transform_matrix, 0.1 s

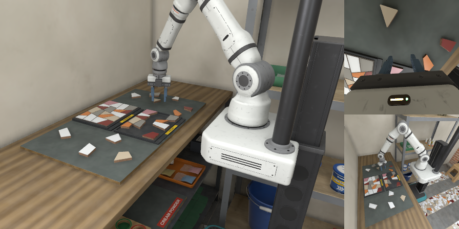R 537 -180 70, 0 0 -100, -91 -41 0, 50. Base. Camera -115 985 573, 41 -82 -40, -89 -46 4
matrix: 0.406 -0.914 0.003 0.537 -0.914 -0.406 0.001 -0.180 0.001 -0.003 -1.000 0.070; gripper: 0.050
base: 0.000 0.000 0.000

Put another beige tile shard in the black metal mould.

matrix: 0.473 -0.881 0.003 0.570 -0.881 -0.473 0.002 -0.232 0.000 -0.003 -1.000 0.064
